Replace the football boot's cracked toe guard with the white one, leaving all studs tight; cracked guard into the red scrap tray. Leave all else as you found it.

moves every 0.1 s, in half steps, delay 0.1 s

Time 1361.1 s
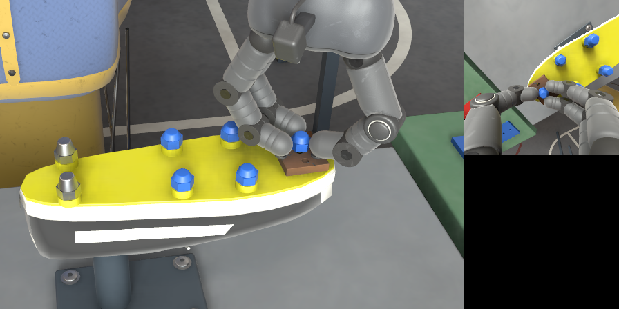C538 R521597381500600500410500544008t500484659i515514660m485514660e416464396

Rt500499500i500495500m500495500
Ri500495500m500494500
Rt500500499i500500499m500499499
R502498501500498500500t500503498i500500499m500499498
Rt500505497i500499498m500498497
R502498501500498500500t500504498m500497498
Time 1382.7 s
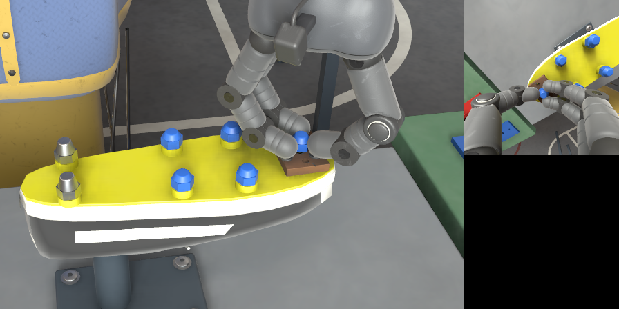C538 R521597381500600500410500543004t500485658i515511660m485512660e417464396

Rt500498501i500501501m500500501
Rt500496500i500503500m500502500
Rt500496500i500504500m500504500
Rt500495500i500505500m500505500
Rt500496500i500508500m500509500
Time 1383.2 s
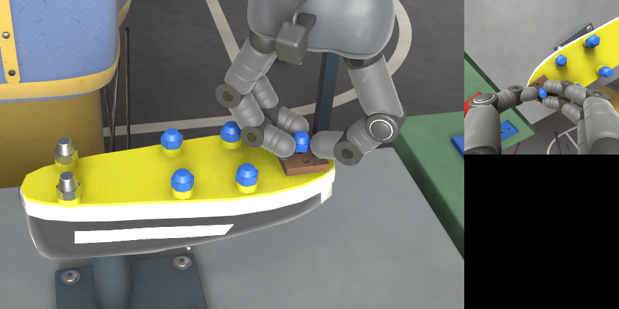C538 R521597381500600500410500543011t500481659i515514660m485514661e417464396

Rt500498500i500506500m500506500
hold
Ri500501500
hold
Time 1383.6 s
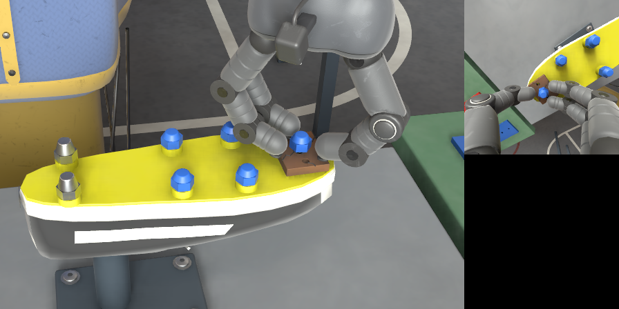C538 R521597381500600500410500543021t500478659i515521660m485521661e417464396

hold
R499498502498502499500
R500498500498504499500t500505500i500495500m500495500
R499498502500504500500m500494500
Rt500505500i500494500
Rt500504500i500494500m500494500
